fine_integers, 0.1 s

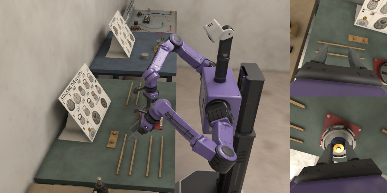R 419 10 89, 0 0 -100, 53 -85 0, 40. L 481 337 156, 64 -1 -77, 0 -100 0, 64. Base. Camera 332 1481 1065, 7 -85 -52, -100 -8 1
41895,1044,8925,30156,8705,-31,4050,48128,33712,15559,29477,-47,10681,6437,0,0,0

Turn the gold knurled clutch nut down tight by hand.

41894,1070,9003,25907,17707,-16,4049,48123,33719,15581,29476,-46,10685,6437,-3,3,1
